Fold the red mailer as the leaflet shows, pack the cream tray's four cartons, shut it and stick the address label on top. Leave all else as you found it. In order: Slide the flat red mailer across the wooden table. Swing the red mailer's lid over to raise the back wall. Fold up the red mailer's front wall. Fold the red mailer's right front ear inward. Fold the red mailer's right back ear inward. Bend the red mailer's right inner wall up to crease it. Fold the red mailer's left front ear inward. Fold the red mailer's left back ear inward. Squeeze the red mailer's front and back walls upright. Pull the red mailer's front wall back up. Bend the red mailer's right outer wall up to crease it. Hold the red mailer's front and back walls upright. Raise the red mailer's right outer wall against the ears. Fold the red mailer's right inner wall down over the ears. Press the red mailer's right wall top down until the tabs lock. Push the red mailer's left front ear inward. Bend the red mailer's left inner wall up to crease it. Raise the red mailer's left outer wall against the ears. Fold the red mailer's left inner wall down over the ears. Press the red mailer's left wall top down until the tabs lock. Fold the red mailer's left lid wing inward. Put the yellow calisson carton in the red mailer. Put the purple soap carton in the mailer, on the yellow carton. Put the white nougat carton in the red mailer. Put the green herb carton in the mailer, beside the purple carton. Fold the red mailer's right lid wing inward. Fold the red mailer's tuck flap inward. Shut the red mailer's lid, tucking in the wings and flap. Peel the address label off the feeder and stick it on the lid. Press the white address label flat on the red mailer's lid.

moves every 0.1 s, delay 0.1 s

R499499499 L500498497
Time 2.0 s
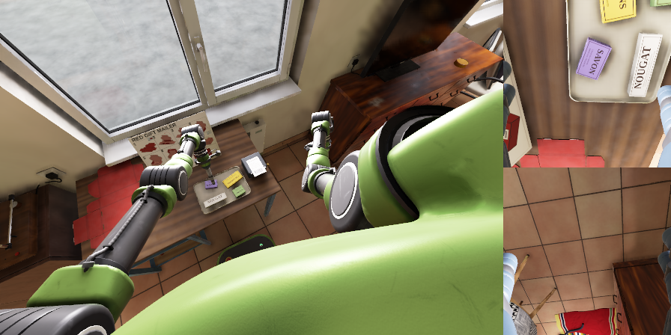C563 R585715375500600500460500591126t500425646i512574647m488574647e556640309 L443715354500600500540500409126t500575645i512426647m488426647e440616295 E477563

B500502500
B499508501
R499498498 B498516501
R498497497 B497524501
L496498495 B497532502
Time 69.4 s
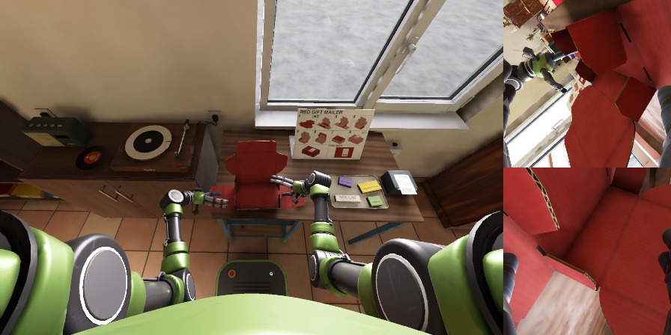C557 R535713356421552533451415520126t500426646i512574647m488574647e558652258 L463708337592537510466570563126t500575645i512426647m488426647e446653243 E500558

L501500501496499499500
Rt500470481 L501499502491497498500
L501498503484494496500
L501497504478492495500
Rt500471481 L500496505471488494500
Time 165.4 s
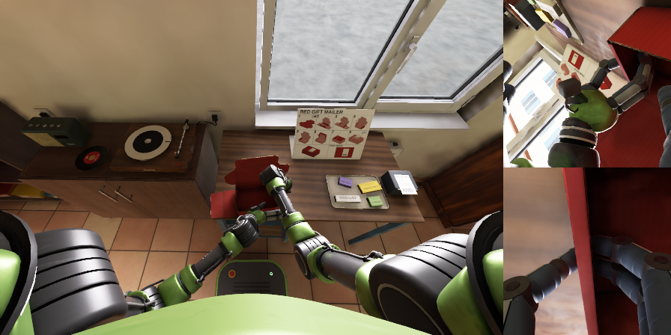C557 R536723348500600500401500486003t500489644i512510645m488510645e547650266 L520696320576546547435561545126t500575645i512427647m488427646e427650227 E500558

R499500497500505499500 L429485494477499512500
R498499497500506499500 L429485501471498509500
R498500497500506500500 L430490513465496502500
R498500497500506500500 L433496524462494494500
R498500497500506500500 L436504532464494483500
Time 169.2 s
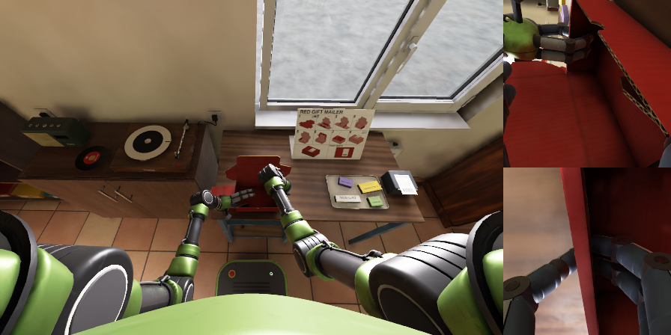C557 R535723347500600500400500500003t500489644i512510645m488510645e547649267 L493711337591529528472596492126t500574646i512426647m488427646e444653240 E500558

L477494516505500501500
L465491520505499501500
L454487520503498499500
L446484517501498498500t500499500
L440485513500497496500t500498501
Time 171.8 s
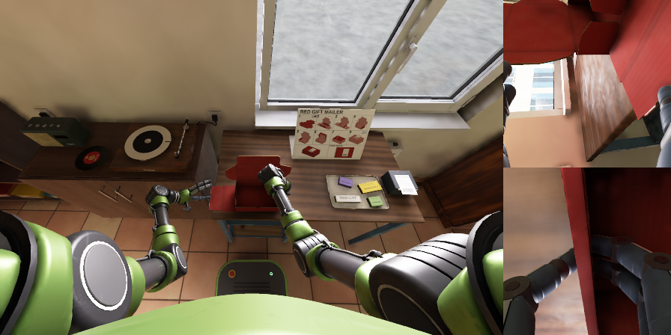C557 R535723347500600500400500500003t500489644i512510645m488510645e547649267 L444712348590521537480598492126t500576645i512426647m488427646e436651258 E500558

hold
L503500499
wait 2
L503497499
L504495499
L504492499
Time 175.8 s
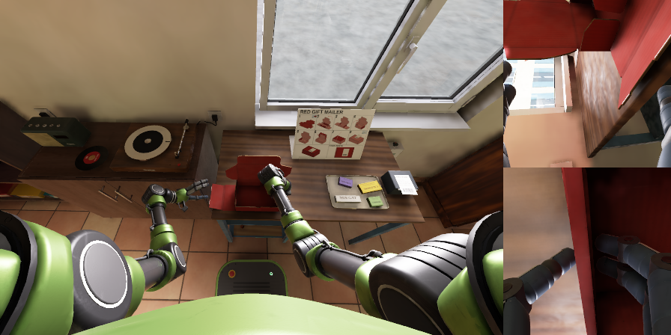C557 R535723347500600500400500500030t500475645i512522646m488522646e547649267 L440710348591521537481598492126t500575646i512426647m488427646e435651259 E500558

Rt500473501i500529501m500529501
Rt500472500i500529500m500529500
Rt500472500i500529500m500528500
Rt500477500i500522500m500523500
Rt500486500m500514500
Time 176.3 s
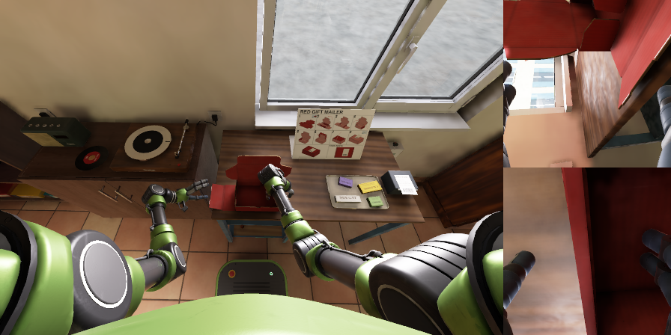C557 R535723347500600500400500500113t500434646i512565647m488564647e547649267 L440710348591521537481598492126t500575646i512426647m488427646e435651259 E500558

Rt500491499i500509499m500510499
Rm500505499
hold
hold
R500498499
R501489497500500503500
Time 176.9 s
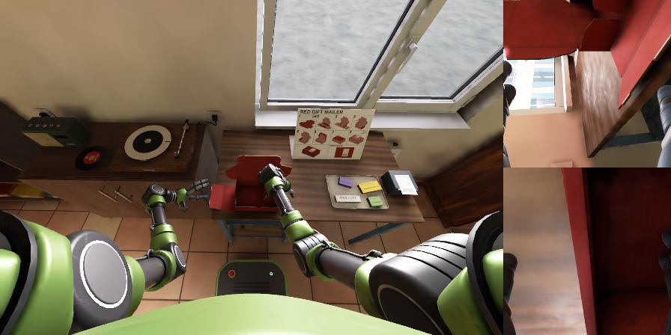C557 R535723347500600500400500500126t500425645i512573646m488574646e547649267 L440710348591521537481598492126t500575646i512426647m488427646e435651259 E500558

R501478495500500506500
R501466493500501509500
R501458491501503511500
R499455490505507513500
R496456488509511514500
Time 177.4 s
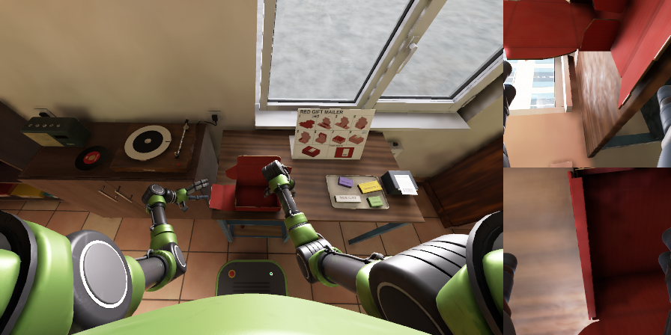C557 R535711344489599502401489503126t500425645i512573646m488574646e550651261 L440710348591521537481598492126t500575646i512426647m488427646e435651259 E500558

R491460489514518516500
R485464491517524518500
R477471495517530520500
R471479499517535522500
R469489500514538523500
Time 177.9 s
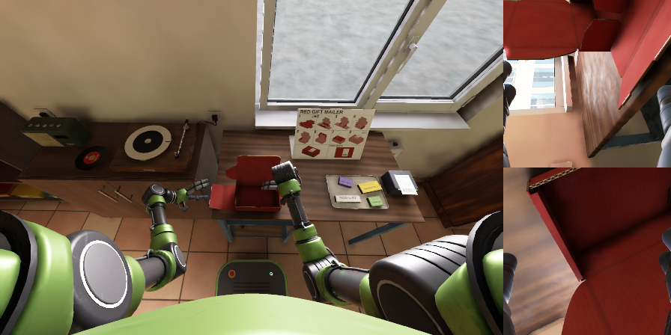C557 R527697343470590532414460532126t500425645i512573646m488574646e553653250 L440710348591521537481598492126t500575646i512426647m488427646e435651259 E500558

R469499501512540523500
R472509503509541522500
R476517506507541521500
R481524513505539520500
R485526519504535518500
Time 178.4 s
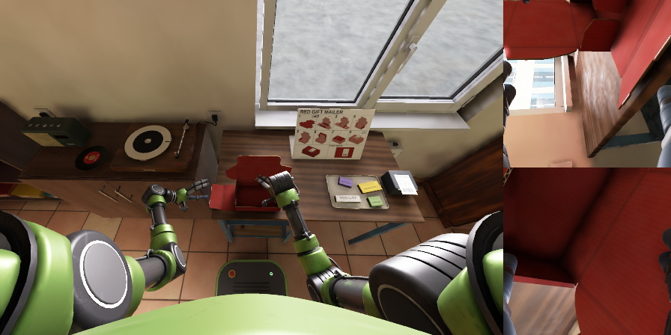C557 R516702346472576559455435562126t500425645i512573646m488574646e555653244 L440710348591521537481598492126t500575646i512426647m488427646e435651260 E500558

R491526525505527514500
R495524528506518511500
R499521528508510508500
R501518527509505506500
R502517519
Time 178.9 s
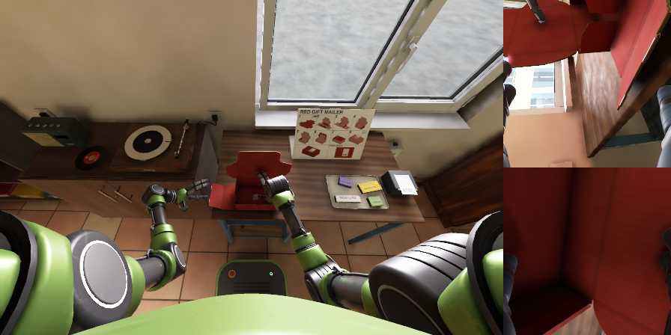C557 R514710356476568570478426564126t500425645i512573646m488574646e554653248 L440710348591521537481598492126t500575646i512426647m488427646e435651259 E500558

R502517511
R501517504
R501516501t500499500
R501513500m500497501
Rt500496498m500495502
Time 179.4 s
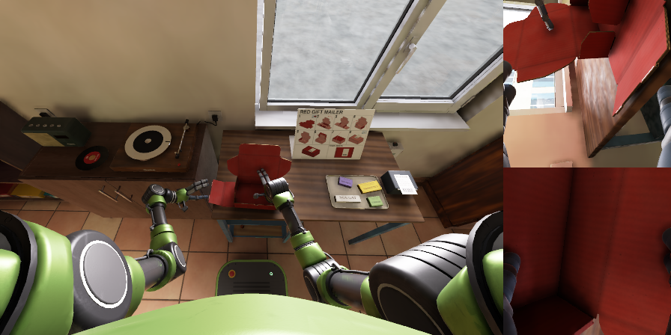C557 R515715360475565572479424561126t500430647i512573646m488578645e554653250 L440710349591521537481598492126t500575646i512426647m488427646e435651260 E500558

Rt500494498m500494503 L501500500
Rt500492497m500493503
Rt500491496
Rt500490495m500492503
Rt500489495m500491504 L501500502500501500500
Rt500488495m500491504 L504501508500502500500
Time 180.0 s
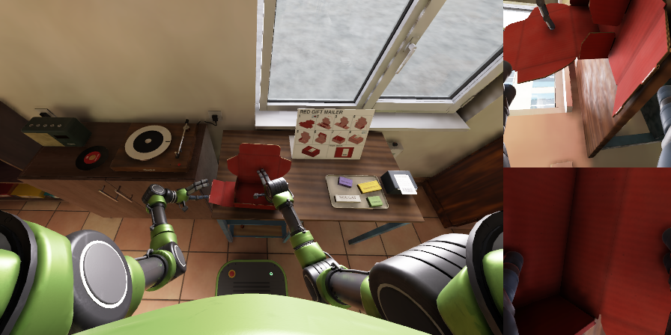C557 R515715360475565572479424562126t500430647i512573646m488577645e553653251 L440710349591521537481598492126t500575646i512426647m488427646e435651260 E500558

Rt500487495m500491504 L509501516500504500500
Rt500487495m500491503 L516502522499506500500
R501508500t500487494m500491503 L522502523499506500500
R501509499500499500500t500487494 L528502517499505500500
R501509499t500486493 L533501509
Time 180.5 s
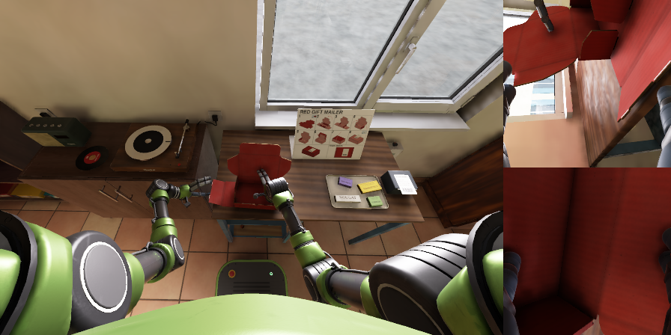C557 R515714360475565572479424561126t500428647i512573646m488573647e553653251 L445711355593520531481598493126t500575646i512426647m488427646e433649268 E500558

L536499502
Rt500486493m500494502 L537498498501500500500
Rt500485493m500495502 L533491497502497497500
L528484495503495493500
Rt500485492 L525480494504492489500
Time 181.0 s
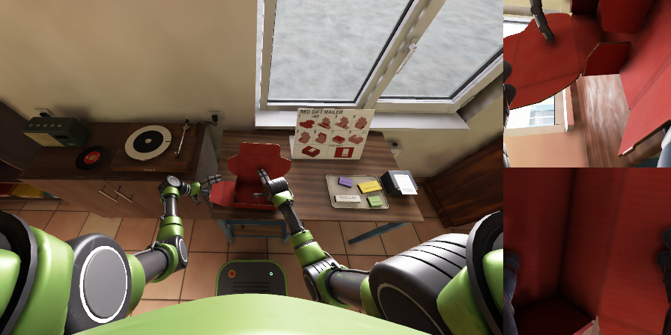C557 R514714360475565572479424561126t500427647i512573646m488572648e553653251 L458710356593519531482598494126t500576645i512426647m488427646e438651263 E500558

Rm500497501 L524479494504491487500t500498501
Rt500485491 L526484493505490486500t500497501
Rt500484491 L527488492506490485500t500496501
Rm500498500 L524494492506490486500t500496502
L519497493506490488500t500496502
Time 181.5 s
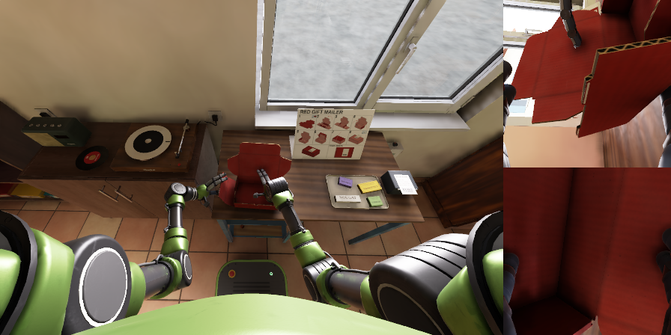C557 R514714360475565572479424561126t500426646i512573646m488572648e553653251 L468703353590502543498600499126t500576645i512426647m488427646e442652252 E500558

Rt500484492m500499500 L513499495504493492500
hold
Rt500483492m500500501
Lt500499500
Rt500483491
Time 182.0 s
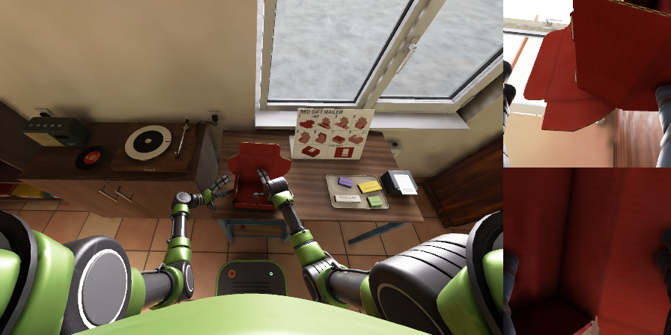C557 R514714361475565572479424561126t500426646i512573646m488571648e553653251 L471702352587492549507600504126t500574646i512426647m488427646e444653249 E500558

Rm500502499 L501500501500500499500
Lt500499500
Rt500482490m500502499 Lt500501500
Rt500482490m500503499 L501501501t500496500i500504500m500505500
L503506501t500488500i500512500m500512500
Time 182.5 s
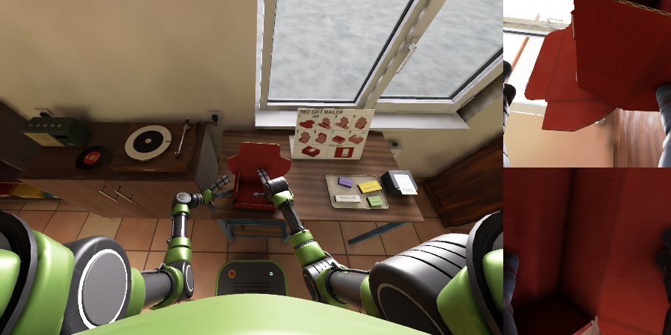C557 R514714361475565572479424561126t500426646i512573646m488572647e553653251 L471702352587492549507600504126t500574646i512427647m488427647e444653249 E500558

L505511501499501501500i500512500m500512500
Rt500481489m500504498 L506513502499501502500t500488500i500511500m500511500
L505512502498502503500t500488500i500511500m500511500
Rm500504498 L504511502498502503500t500488500i500511500m500512500
Rm500504498 L504510502497503504500t500488500i500511500m500512500
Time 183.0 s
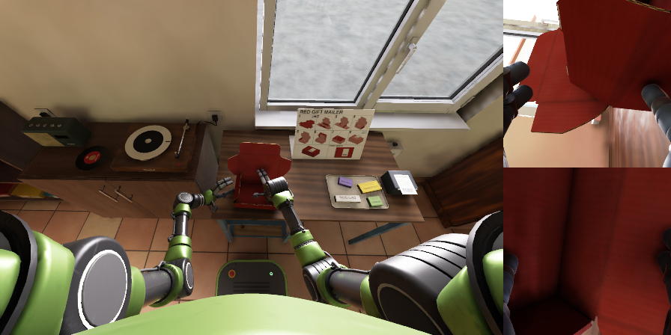C557 R514714361475565572479424561126t500426645i512573646m488573647e553653251 L473707352588496548504600502091t500555645i512447647m488448647e443652251 E500558

Rt500480490 L506508503495505509500t500488500i500511500m500512500
Rm500504499 L508507504492509515500t500488500i500511500m500512500
Rm500504499 L509505504491511520500t500488500i500511500m500512500
Rm500504499 L509505504490513523500t500488500i500512500m500511500
L509503504491513525500t500489500i500505500m500505500
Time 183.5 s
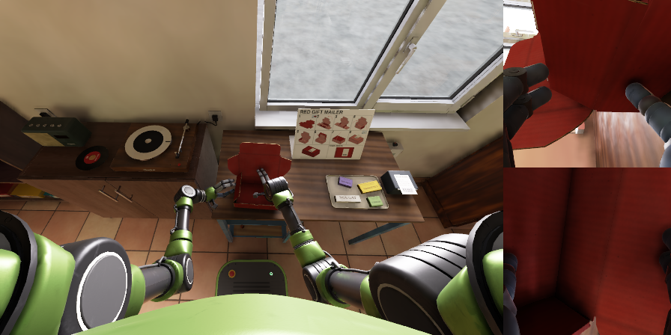C557 R514714361475565572479424561126t500425646i512573646m488575646e553653251 L475710353591516538485599494062t500541645i512461647m488463647e443652255 E500558

L510500504491514527500t500495500i500505500m500505500
L511499503492514528500t500495500i500504500
Rt500481488m500502499 L511498503492514528500t500495499i500505499m500505499
L511500502494514528500t500488498i500510498m500509498
L510501502495513527500t500484496i500514497m500513497
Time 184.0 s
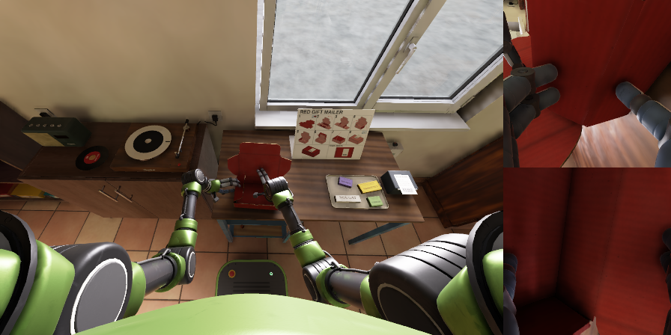C557 R514714361475565572479424561126t500425646i512573646m488576646e553653251 L478711354584551518450586490048t500533645i512467646m488470646e444651261 E500558

Rm500501500 L507501501497510520500t500488498i500511499m500508499
Lt500496500i500504500m500502500
Rm500500501 L504500500t500501501i500499501m500496501
Lt500502501
Rm500499500 Lt500499501i500501501m500500501
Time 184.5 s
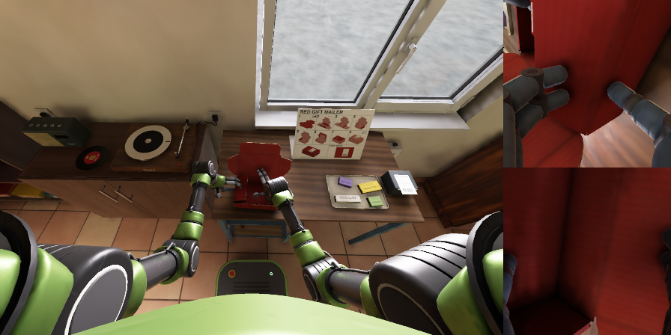C557 R514714361475565572479424561126t500425645i512573646m488575647e553653251 L479711354575566509435576492037t500528644i512474645m488475645e446650265 E500558

Lm500501501
Rm500499499 L503502499499500501500t500500501i500500501m500501501
L504503499499504508500
Rt500482490 L506505499498507516500i500499500m500499500
L508507499499509522500t500501500
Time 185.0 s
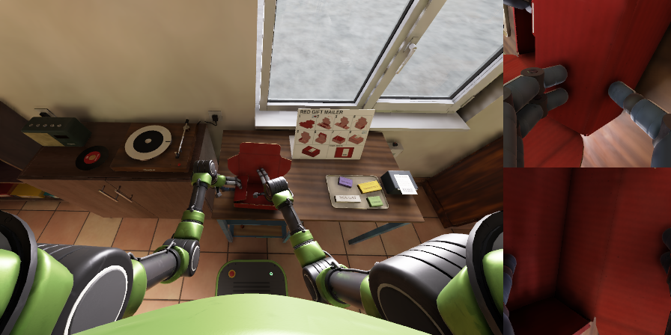C557 R514714361475565572479424561126t500424645i512573646m488575646e553653251 L480712354571570506430571494037t500528645i512473646m488475646e447650266 E500558

Rm500498501 L509509498499509525500
L509510498500509525500
L508511497500508525500
Rm500497501 L507511498500507522500
Rt500482491m500497502 L506511498500506520500
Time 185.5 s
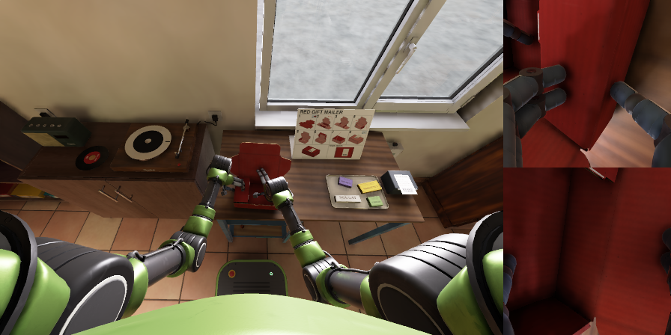C557 R514714361475565572479424561126t500424645i512573646m488575646e553653251 L481716353543590499410543503040t500530645i512473646m488474646e451649270 E500558

L506512498501504518500
Rt500483491m500497502 L505512498501504517500
Rm500497501 L504509499
hold
hold
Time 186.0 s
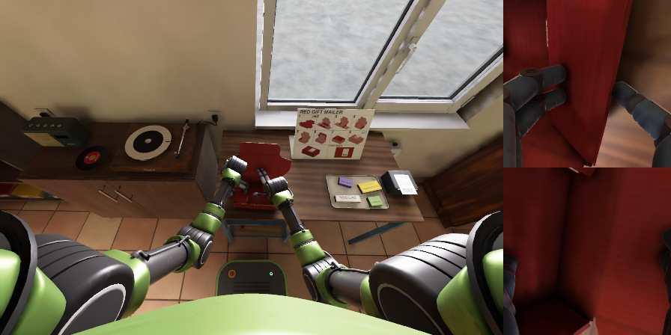C557 R514714361475565572479424561126t500425646i512573646m488575646e553653251 L482719353527596498404527507040t500531645i512473646m488474646e455648273 E500558

Rm500496501 L501503499500500501500
hold
Rm500496502
hold
Rt500495496i500495500m500492501 Lt500496499i500501500m500502500
Rt500510499i500487500m500487500 L499503499500500502500t500493499i500504500m500504500
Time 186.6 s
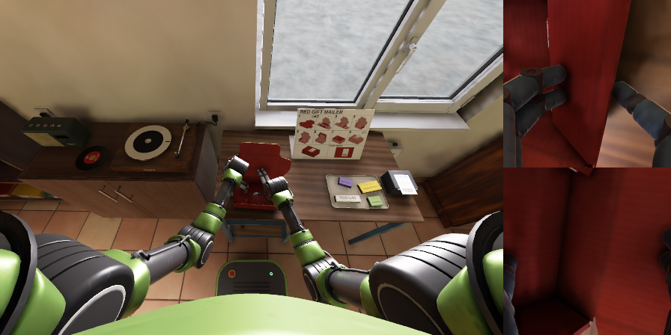C557 R514714361475565572479424561126t500425646i512573646m488575646e553653251 L482719353527596499404527507040t500531645i512473646m488474646e455648273 E500558

Rt500511499 L497505499500500504500
Rt500511500i500490500m500488500 L497505499500500506500t500494499
Rt500505500m500494500 L497505499500499506500
Ri500499500m500498500 L497504498500499506500i500505499m500505499
R500499499t500512501i500491501m500490502 L496504498500500506500m500506499
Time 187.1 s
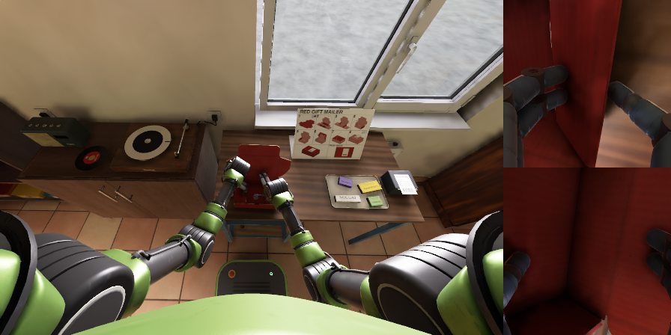C557 R514717359475565572479424561104t500439646i512559647m488561646e553653249 L481720353521598499402521507033t500525644i512474646m488475646e456647272 E500558

R500491498t500521501i500484501m500483502 L495504498500500507500t500498500i500506499
R501483497t500521501i500483501m500483502 L495504499501500507500t500498500
R505477490t500493499i500505499m500504499 L496504499501500507500t500497500
R507478487 L497503499501500506500t500497500
R506485488 Lt500497500m500503500
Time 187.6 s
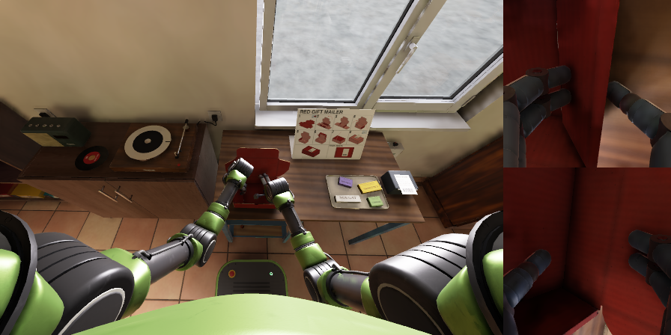C557 R516711357475565572479424561088t500447647i512552647m488553647e554653246 L479721352512599499401512507027t500523644i512478646m488479646e457647273 E500558

L498501499500500502500i500503500m500503500
R501497497501500500500 Lt500498500i500504500m500504500
R500500499 Lt500497499i500505499m500505499
Ri500501500 Lt500495499i500506499m500506499
Lt500494499i500506499
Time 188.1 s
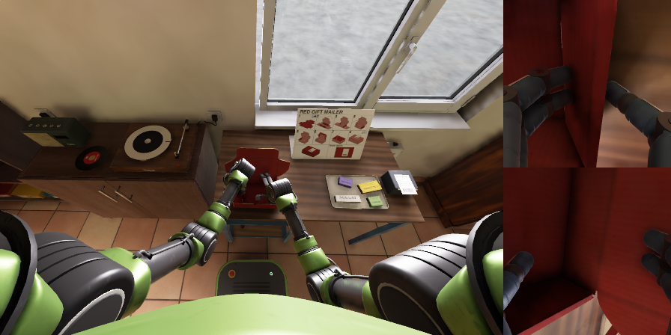C557 R516709356475564572479423561099t500441646i512557646m488558646e555653245 L479722353510599499401510507024t500522644i512480646m488481646e457647274 E500558

R500499499 L500499499i500506498m500506498
L500499499t500493498i500507498m500507498
Lt500492498i500508498m500508498
R501496496 Lt500491497m500508498
R507485483503499501500 L499500498500500503500t500491498i500508498m500508498
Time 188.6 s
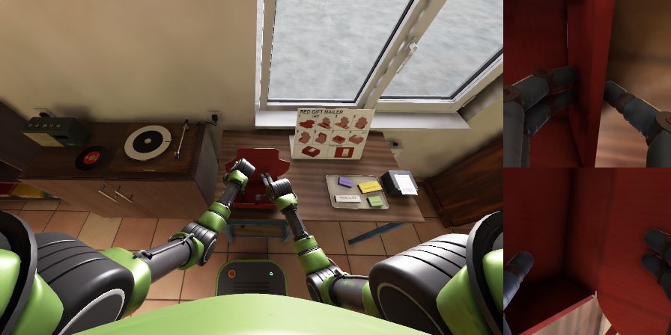C557 R517709356475564572479423561100t500441646i512558646m488558646e555653244 L479722352510599499401510507018t500519644i512484645m488485645e458647274 E500558

R514472468506497502500 L498501497501500506500t500490497i500508497m500508497
R519461453510494502500 L498501497501500507500t500490497i500509497m500509497
R519455443514490502500 L499501497501500507500t500489496i500510497m500510497
R510459437520483500500 L500502498500500506500t500488496i500511497
R498467436525476497500 L500502499500500505500t500487495i500511496m500511496
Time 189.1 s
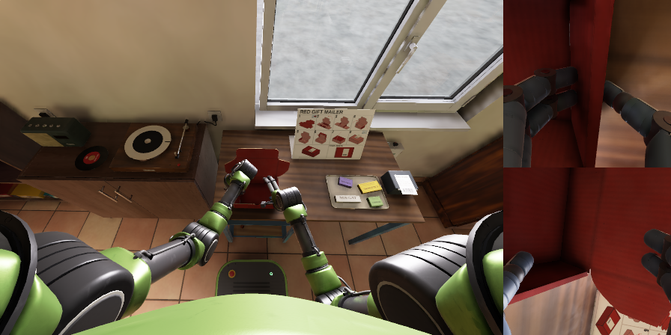C557 R522697342468556576477417551100t500441646i512558646m488558646e561650222 L478722352503600500400503507016t500518644i512485645m488486645e459646274 E500558

R480480442528469492500 Lt500486495i500511496
R465491451529464488500 Lt500485494i500511496m500511496
R451502465529461485500 Lt500484494i500512496m500512496
R442510479528461483500 Lt500483493
R434515494526462483500 Lt500482492i500513495m500513495
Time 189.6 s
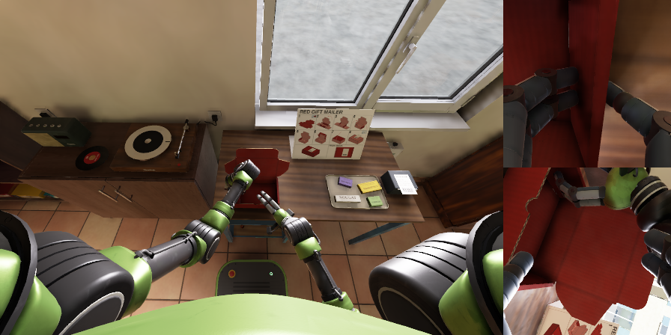C557 R511691323440534573454411504100t500441646i512558646m488558646e574643207 L478722353500600500400500507015t500518644i512485645m488486645e460646276 E500558

R429518505525465483500
R429518514522470484500 Lt500481492i500514495m500514495
R433517518520475486500 Lt500480491m500515494
R444513517515480489500 Lt500479491i500515494
R458510514511486491500
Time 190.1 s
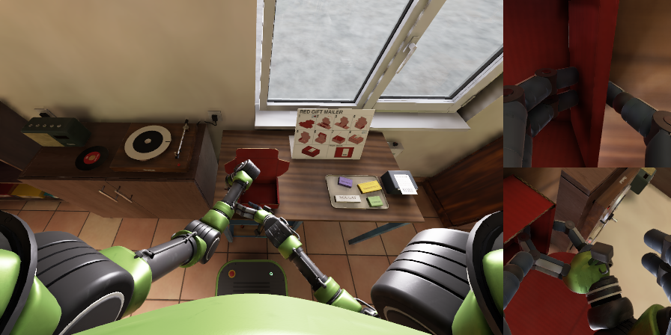C557 R483698326419530551445431453100t500441646i512558646m488558646e571649225 L478722352500600500400500507015t500518644i512485645m488487645e460646276 E500558

R474506508507491494500 Lt500478489i500516493m500516493
hold
Lt500476489i500518493m500518493
hold
hold
